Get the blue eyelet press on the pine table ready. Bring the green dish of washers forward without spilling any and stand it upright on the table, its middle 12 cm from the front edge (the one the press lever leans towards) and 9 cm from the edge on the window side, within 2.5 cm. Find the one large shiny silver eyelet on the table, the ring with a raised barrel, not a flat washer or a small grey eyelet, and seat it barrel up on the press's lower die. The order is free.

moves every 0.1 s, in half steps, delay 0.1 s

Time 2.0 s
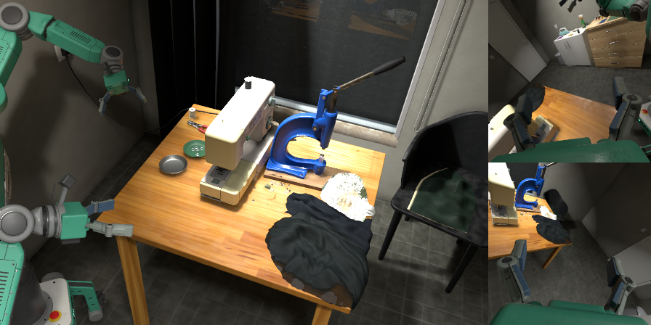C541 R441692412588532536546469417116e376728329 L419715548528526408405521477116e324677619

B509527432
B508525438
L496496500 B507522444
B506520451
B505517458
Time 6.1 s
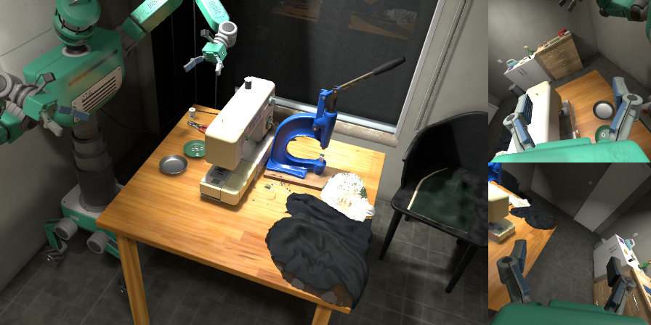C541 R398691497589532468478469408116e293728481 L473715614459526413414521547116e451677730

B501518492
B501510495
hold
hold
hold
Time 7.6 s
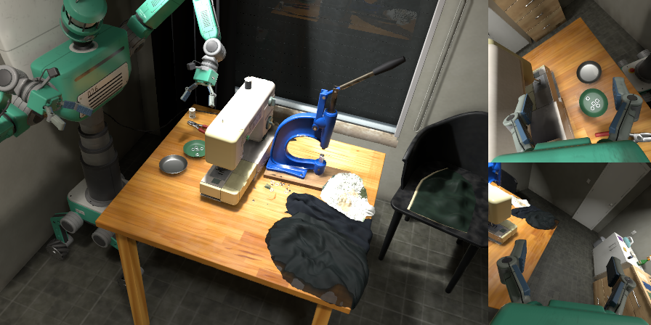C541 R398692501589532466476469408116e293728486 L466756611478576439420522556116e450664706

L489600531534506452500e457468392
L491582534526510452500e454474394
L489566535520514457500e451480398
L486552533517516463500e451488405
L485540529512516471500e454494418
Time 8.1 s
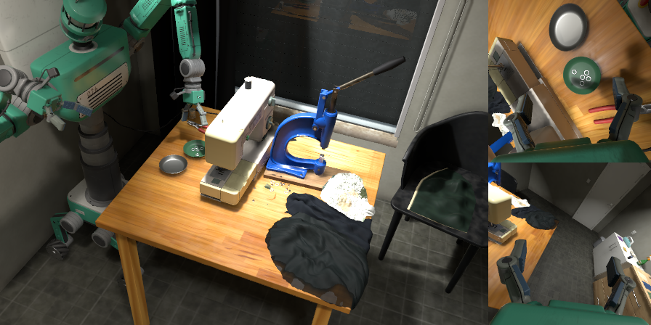C541 R398692501589532466476469408116e294727486 L463780619510591460439537570116e438658680

L485530524507516477500e460498430
L484520520505514482500
L488512515504510488500
L492506510
L497502507502502499500
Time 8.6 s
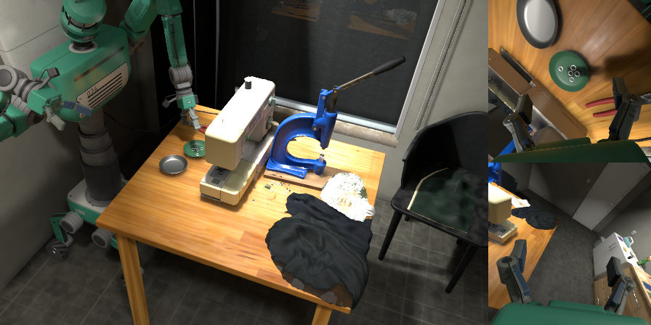C541 R398692501589532466476469408116e294727486 L459787623521591463455542579116e431658668

hold
hold
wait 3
L498496504
hold
L498496504
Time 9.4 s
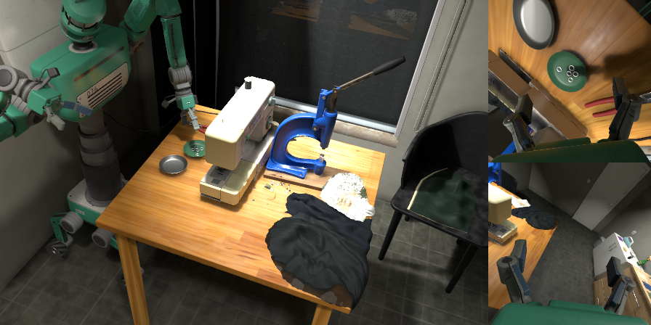C541 R398692501589532466476469408116e294727486 L459787624521591464455542579116e431658668

hold
hold
L500504504500500500460
L499510506499500498460
L498522508497500499460
L495532510
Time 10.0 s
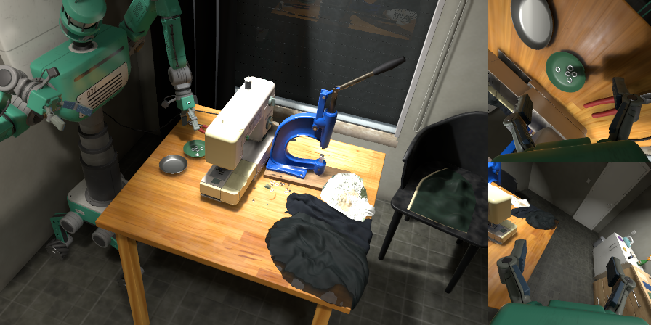C541 R398692501589532466476469408116e294727486 L459789624521591463455542579116e432660666

L497540509500500500460
L498540508500500500460
L499536506500500500460e512532464
L499534506499500498460
L499530503499500498460
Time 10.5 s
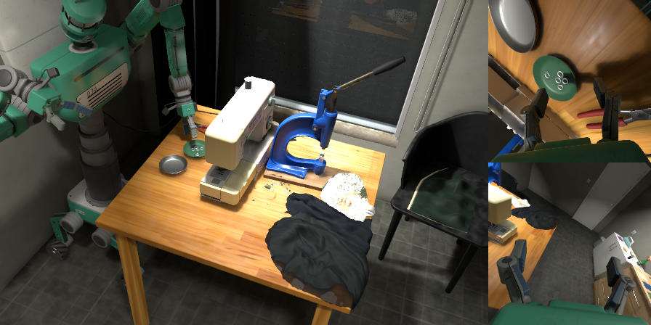C541 R398692501589532466476469408116e294727486 L459800626521591463455542579056e436668657

L500526500500500500477
L500518500
L500510500
hold
L499498503
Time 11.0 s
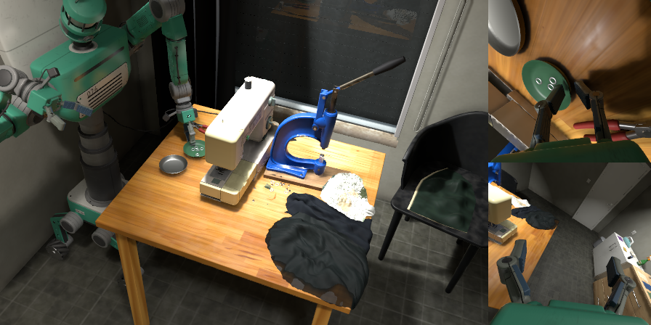C541 R398692501589532466476469408116e294727486 L459805626521591463455542579020e438672654

hold
hold
L499498503500500500480
hold
hold
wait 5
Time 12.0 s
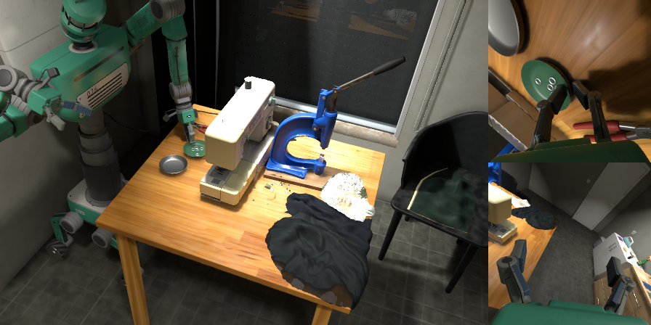C541 R398692501589532466476469408116e294727486 L459805626521591463455542579005e439672654

hold
hold
L500482504
L504464509
L507442519
L514426529498498501500
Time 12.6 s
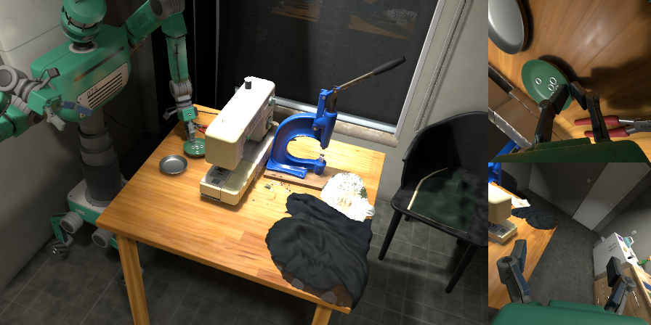C541 R398692501589532466476469408116e294727486 L460801627521591463456542579005e437666660

L524422544498496501500
L533430559500492500500
L544450576500488500500
L553470590500484500500
L555486598500484500500
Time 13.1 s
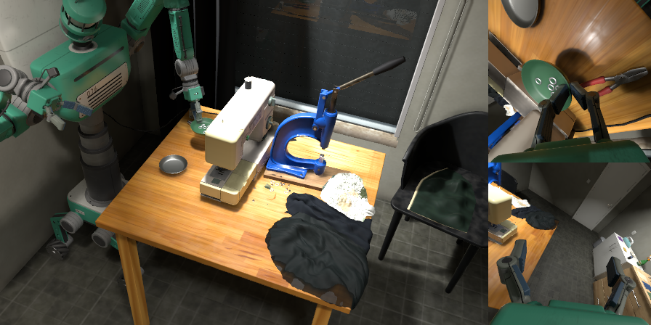C541 R398692501589532466476469408116e294727486 L469784642523590464450543575005e438656688

L557490596502482499500
L558492598502482499500
L558492598502482499500
L562492596502482499500
L565492594502480499500
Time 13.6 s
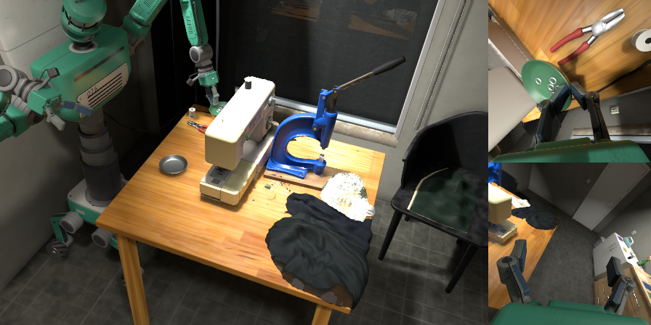C541 R398692501589532466476469408116e293727486 L484782668528591468438542566005e441657713

L572494590502480499500
L575496587502480499500
L579496582501482497500e511530562
L583496578501482497500
L588496574500480500500
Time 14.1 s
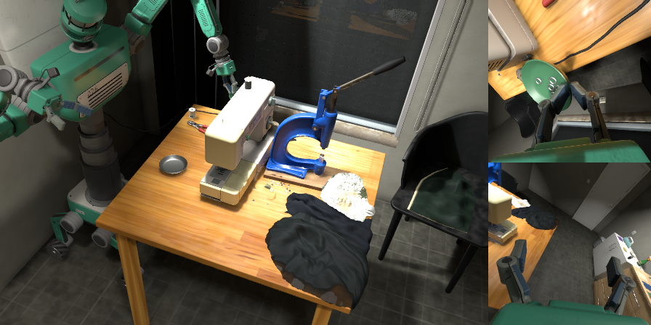C541 R398692501589532466476469408116e293728486 L504781690534590474428543555005e443665732

L589498569500480500500
L593500564501482497500
L595500560501482497500
L598500556502482499500
L597502554502482499500
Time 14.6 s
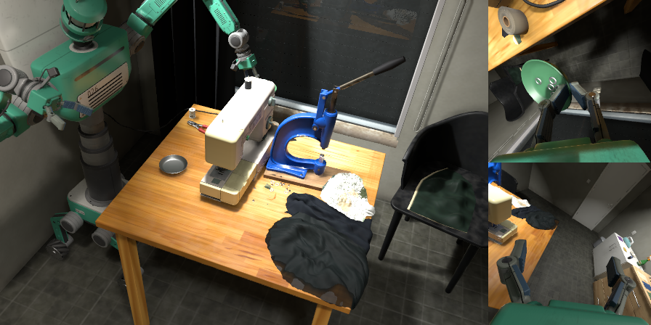C541 R398692501589532466476469408116e293728486 L530782708537591480419542541005e451677740

L596502553501482497500
L589500550499484498500e538558504
L568498540499488498500e531550504
L546498527501492497500e524534497
L524496511501494497500
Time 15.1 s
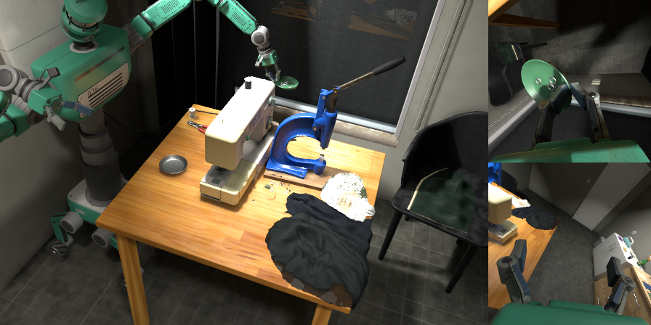C541 R398692502589532466476469408116e293728486 L552783721539591485414542530005e460690741

hold
hold
hold
hold
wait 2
L496496498
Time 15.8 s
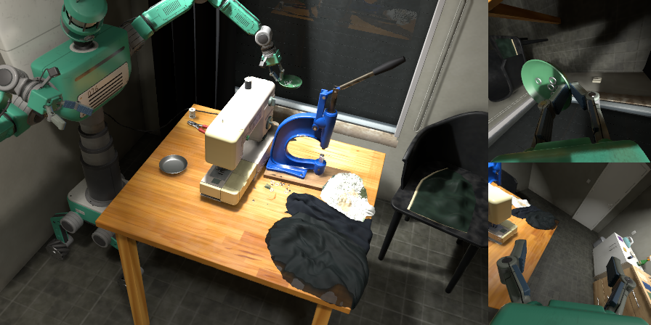C541 R398692502589532466476469408116e293728486 L554783721540591486414542528005e460690740

hold
hold
hold
B503502496
B510506484
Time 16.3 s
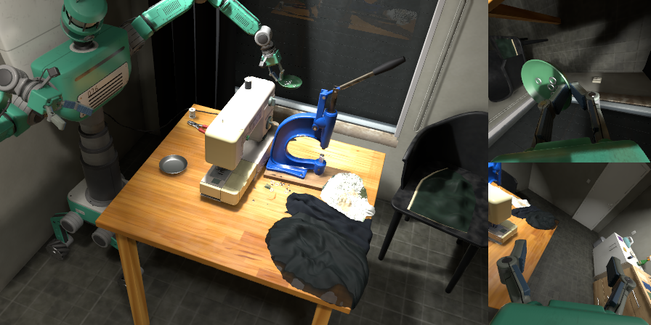C541 R398692501588532466475469408116e293728487 L555783720540590486414543529005e461690739

B521511468
B531515453
L506502501 B539518442
B543520435
B545520433
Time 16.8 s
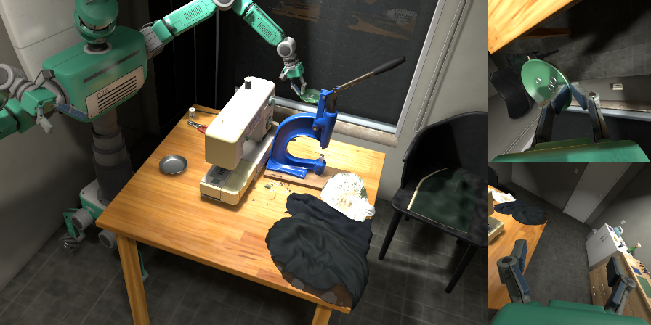C541 R392692495581532451459469414116e286727500 L585783682537591479421542544005e497690718

B543519436
B537516443
B529513455
B519509470
B508504486
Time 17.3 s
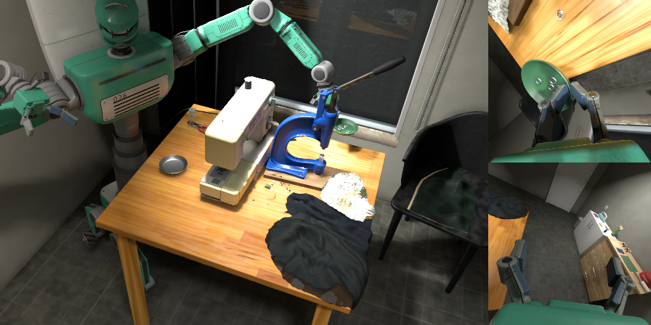C541 R384692490570532436444469423116e280728514 L609783637532591473430542558005e528689689

hold
hold
hold
hold
hold
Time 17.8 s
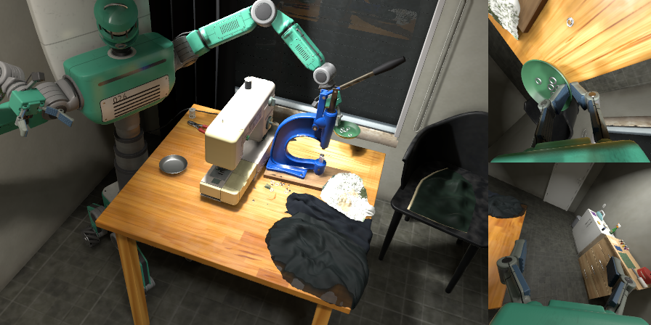C541 R383692490570532436444469423116e280728514 L609783635532591473431542558005e529690688

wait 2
L498496501
hold
L500498500
L503504493
L509514485
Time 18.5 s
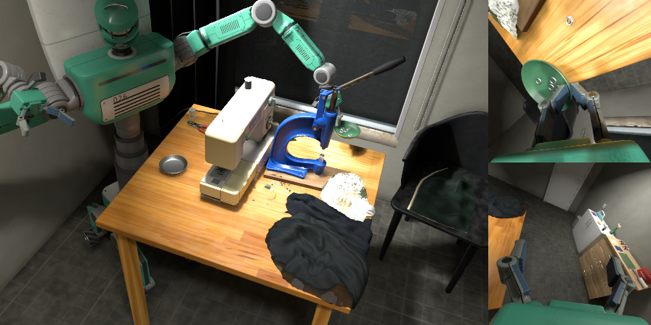C541 R383692490570532436444469423116e280728514 L609783636532591472431542558005e529691687

L519528471
L528540458
L532546453
L530548454
L523548466
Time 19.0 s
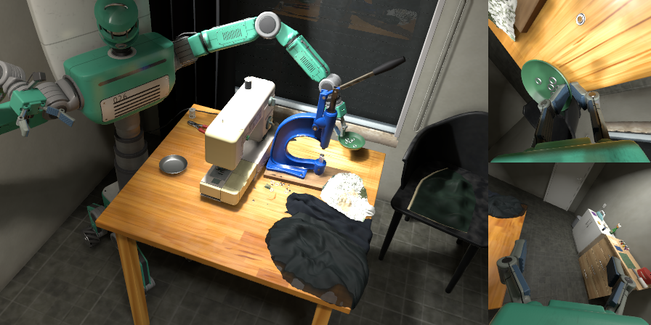C541 R383692490570532436444469423116e280728514 L616794626532591473430542558005e535704676

L515544479
L507534488
L502526496
L499518498
L498510501
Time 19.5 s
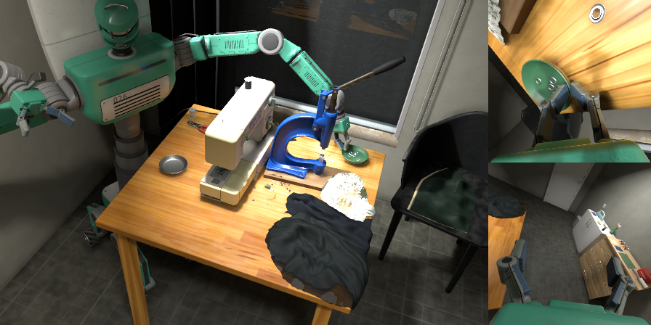C541 R383692490570532436444469423116e280728514 L619804621532591473431542558005e537713671

hold
hold
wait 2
L498498504
hold
hold
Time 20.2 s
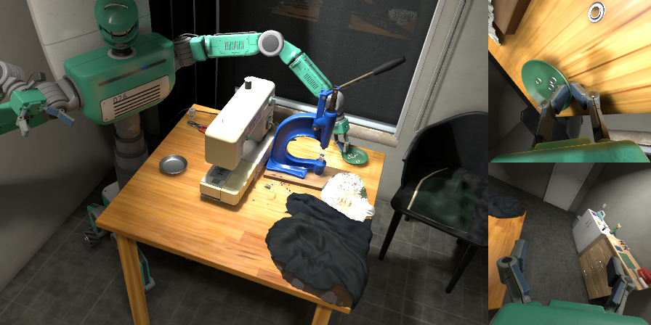C541 R383692490570532436444469423116e280728514 L619806621532590472431543558005e537713671

hold
L498498501500500500514
hold
hold
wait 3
L498490504
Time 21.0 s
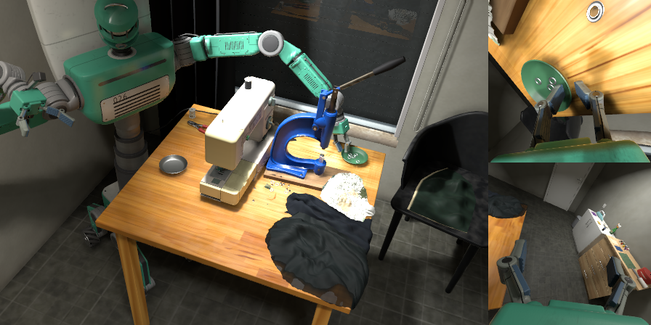C541 R383692490570532436444469423116e280728514 L619806621532591472431542558020e537713671

L494482506
L487472509498500504500
L477460512494498509500
L474456515487494513500
L472466511481492522500
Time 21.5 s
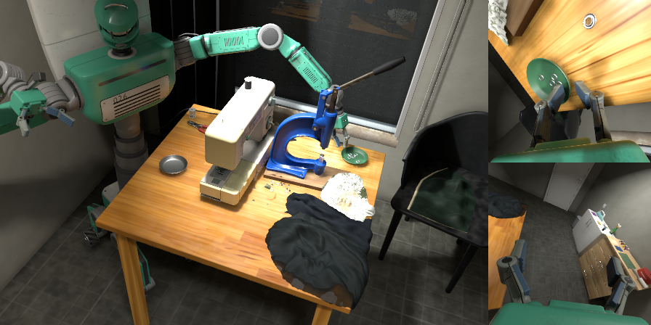C541 R383692490570532436444469423116e280728514 L615798624528591469427541555020e536706677

L474478507477492527500
L477486505477492527500e503526546
L477490505476492525500
L477490505476492525500
L479490504477492527500
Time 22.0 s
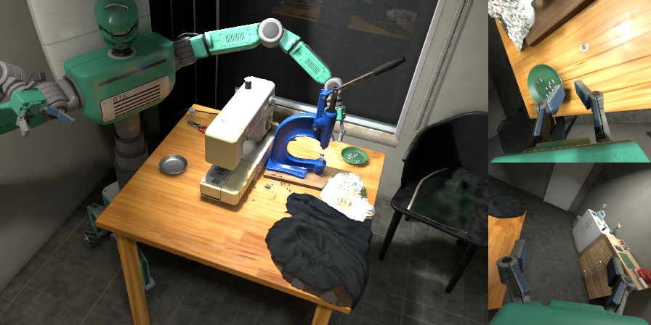C541 R383692490570532436444469423116e280728514 L609795625510587451414532540020e536711689

L481494503477490527500
L481494503477490527500
L478494502474492526500
L479492501474492526500
L479494501477492527500
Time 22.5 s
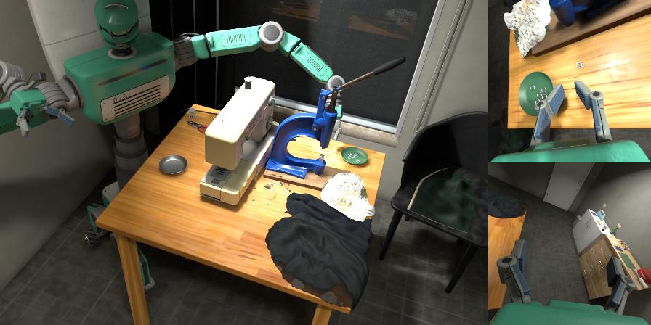C541 R383692490570532436444469423116e280728514 L604794626494574433405517527020e537719696

L479492501477492524500
L481492503477492524500
L483492504481492522500
L488494503485494514500
L491494501491498508500
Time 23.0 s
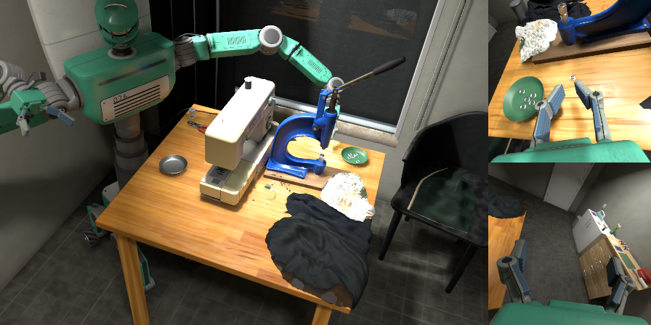C541 R383692490570532436444469423116e280728514 L600793626486559420402501518020e537724700

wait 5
L497496499
hold
hold
hold
L495502492500498500508
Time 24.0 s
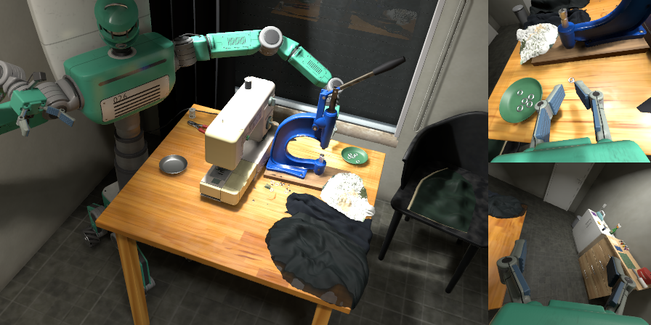C541 R383692490570532436444469423116e280728514 L600793626485557419402500518020e537725700

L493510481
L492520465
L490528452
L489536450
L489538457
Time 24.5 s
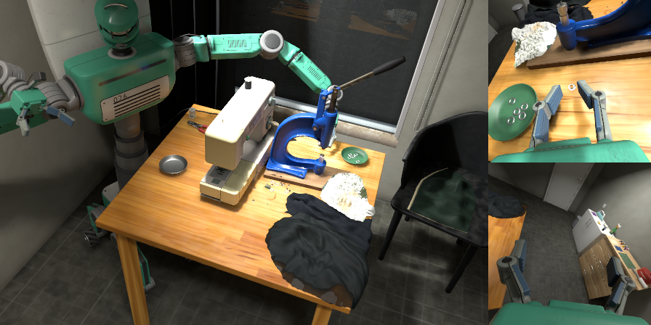C541 R383692490570532436444469423116e280728514 L598800616485557419402500518028e538728693

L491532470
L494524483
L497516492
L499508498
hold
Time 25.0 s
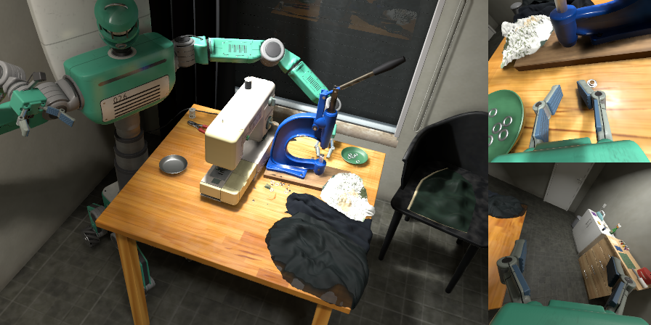C541 R383692490570532436444469423116e280728514 L597807611486557419402500517028e539732688

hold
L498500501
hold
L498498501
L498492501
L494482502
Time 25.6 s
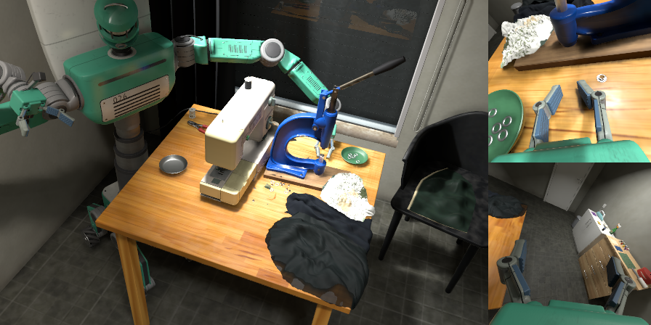C541 R383692490570532436444469423116e280728514 L597806611486557419402500517028e539732688

L478470500
L458466498
L438480497
L430500495e490484547
L448516493500502500500
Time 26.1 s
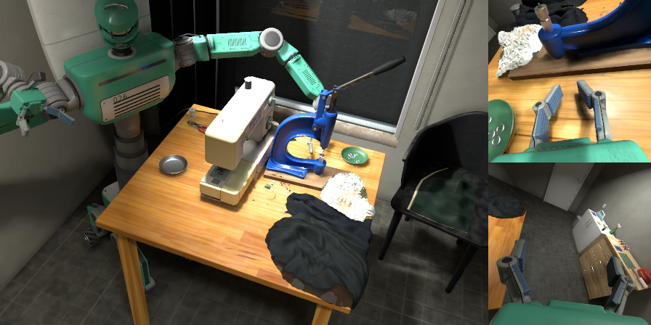C541 R383692490570532436444469423116e280728514 L585802610486557419401500517028e537725699

L473522491
L488522493
L495512496
L497502499
hold
